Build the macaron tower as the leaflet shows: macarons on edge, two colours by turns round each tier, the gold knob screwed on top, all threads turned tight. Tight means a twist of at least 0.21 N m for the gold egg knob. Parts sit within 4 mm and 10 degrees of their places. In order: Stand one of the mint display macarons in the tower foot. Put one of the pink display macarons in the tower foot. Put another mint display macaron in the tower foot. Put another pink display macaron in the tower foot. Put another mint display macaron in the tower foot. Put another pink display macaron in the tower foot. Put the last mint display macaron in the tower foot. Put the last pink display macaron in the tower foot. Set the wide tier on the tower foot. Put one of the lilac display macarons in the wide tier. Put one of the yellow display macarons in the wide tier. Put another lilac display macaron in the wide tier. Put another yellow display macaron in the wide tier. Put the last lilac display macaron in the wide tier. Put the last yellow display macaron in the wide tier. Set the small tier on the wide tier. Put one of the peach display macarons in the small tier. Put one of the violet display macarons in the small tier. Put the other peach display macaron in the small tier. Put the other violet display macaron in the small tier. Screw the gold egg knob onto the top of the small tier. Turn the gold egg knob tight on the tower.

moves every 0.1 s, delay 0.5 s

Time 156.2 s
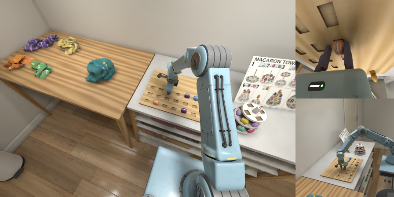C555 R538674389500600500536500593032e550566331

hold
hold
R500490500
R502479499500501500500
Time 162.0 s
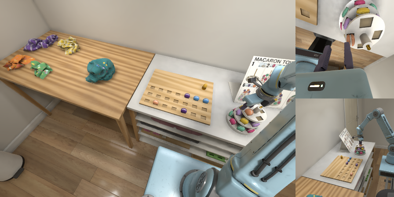C555 R621636331500600500595500532036e581530286

R444518516500476500500
R445518515500476501500e485509519
R448520514500479501500e485511520
R451521514500482500500e481513522
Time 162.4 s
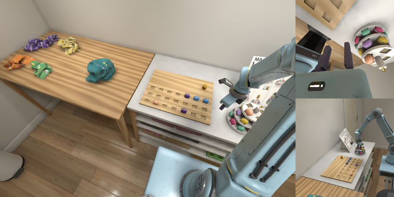C555 R597644338500600500577500564036e574530291

R460522511500489500500
R474521507500495500500
R488518504
R495513501
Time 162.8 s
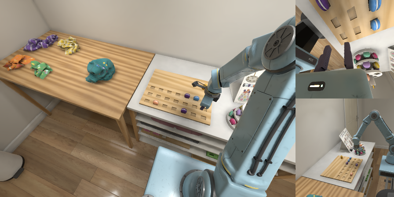C555 R573652345500600500549500587036e566535300

R499506500
hold
R501500500
hold
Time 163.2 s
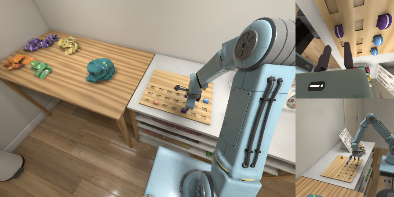C555 R558661349500600499536501593036e560540309

hold
hold
R500507500
R500514499
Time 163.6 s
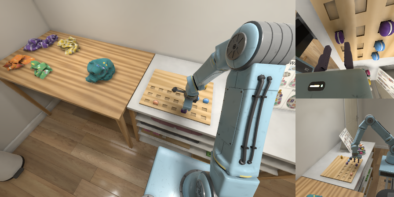C555 R557664350500600499536500593036e560541310

R499520498500501500500
R499521498
R499516498
R500510498
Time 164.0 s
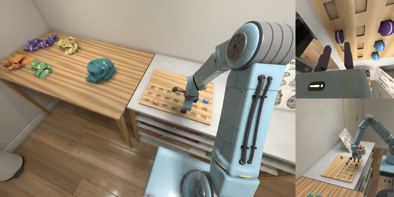C555 R557665350500600499536500593036e560542311

hold
R500501500
R500500500500500500484
hold
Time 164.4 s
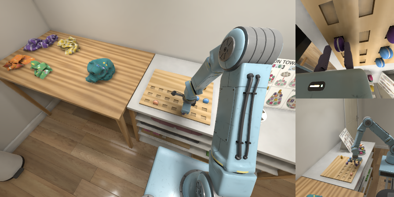C555 R557673349500600499537500593036e559547316

hold
hold
hold
hold
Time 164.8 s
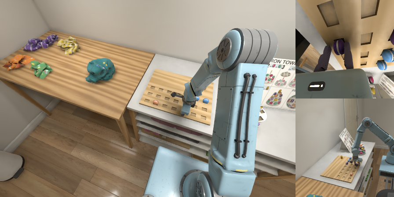C555 R557674349500600499537500593035e559548317

R500500500500500500494
hold
hold
hold
hold
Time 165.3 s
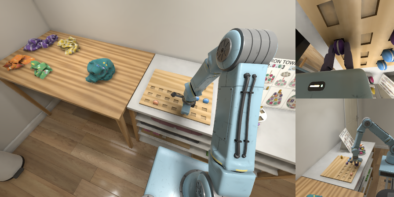C555 R557674349500600499537500593024e559548317

R500491500
R501481498
R510471491500499500500
R521467484500497500500
R533468475500494501500
R542472467500491501500
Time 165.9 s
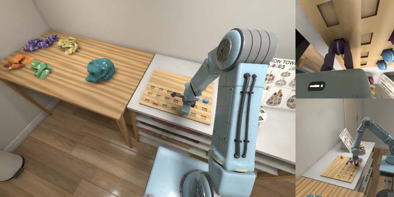C555 R557674348500600499537501593024e559547316

R546476464500489500500
R547477466500489500500e530482459
R551477470499489500500e529486460
R555478474499489500500e525489463
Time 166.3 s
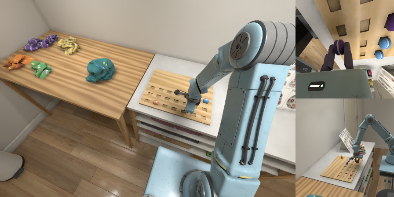C555 R563661343500600500533500594024e565536303

R555478482500488500500e522493468
R557478488500488500500
R560478494500489499500
R560479499500489499500
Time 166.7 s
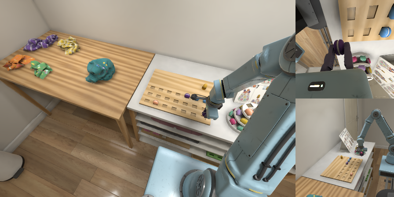C555 R584650328500600500518500598024e578528285

R559481503499490500500
R557485505500492500500
R549492505500495500500
R538499503
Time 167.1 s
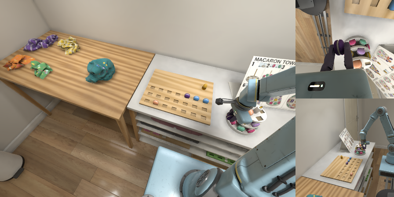C555 R609640320499600500500500600024e587526273

R522507502500499499500
R508510500
R501507500
hold
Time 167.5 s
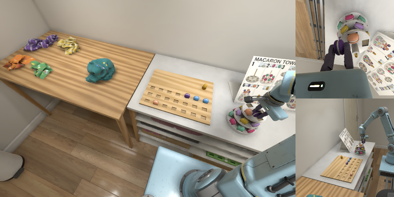C555 R634632321499600500486500599024e597530271

R499500500
hold
hold
hold
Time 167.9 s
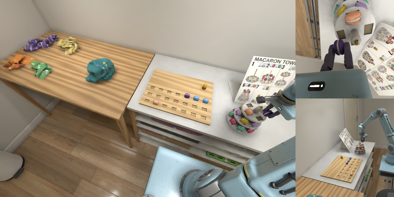C555 R643635322500600500485500599024e602533272

R500508500e507504499
R500516500501499500500e510507501
R500519500
R499518500
